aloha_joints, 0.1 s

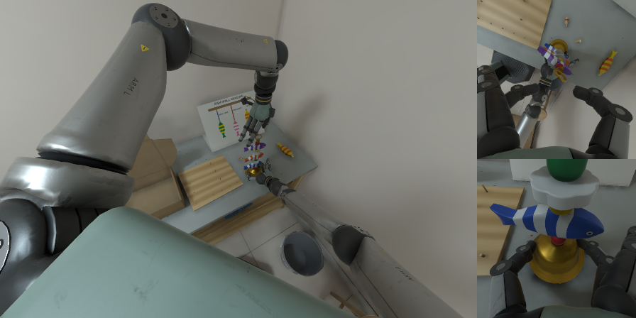R joints 43 2 -87 42 2 3 136, 648 151 29, 55 68 -48, 81 -58 10, 64, tips 0 -42 146, 23 103 128, 0 39 147, -23 103 128. L joints 112 15 -125 70 -69 30 -54, 643 152 338, -1 0 -100, 95 -31 -1, 50, tips 0 34 130, 23 -97 134, 0 -33 132, -23 -103 129. Torso joints 849. Base. Head 23 52. Camera 125 30 809, 57 24 -79, 39 -92 0
[1.949, 0.255, -2.186, 1.228, -1.204, 0.517, -0.934, 0.40, 0.000, 0.034, 0.130, 0.023, -0.097, 0.134, 0.000, -0.033, 0.132, -0.023, -0.103, 0.129, 0.744, 0.030, -1.519, 0.728, 0.043, 0.060, 2.372, 0.50, 0.000, -0.042, 0.146, 0.023, 0.103, 0.128, 0.000, 0.039, 0.147, -0.023, 0.103, 0.128, 0.849, 0.000, 0.000, 0.000, 0.399, 0.901]

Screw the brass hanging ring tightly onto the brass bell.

[1.994, 0.324, -2.123, 1.408, -1.233, 0.465, -0.840, 0.40, 0.000, 0.034, 0.130, 0.023, -0.100, 0.131, 0.000, -0.033, 0.132, -0.023, -0.102, 0.129, 0.744, 0.025, -1.524, 0.713, 0.040, 0.065, 2.368, 0.39, 0.000, -0.036, 0.145, 0.023, 0.103, 0.128, 0.000, 0.027, 0.146, -0.023, 0.103, 0.128, 0.849, 0.000, 0.000, 0.000, 0.399, 0.900]
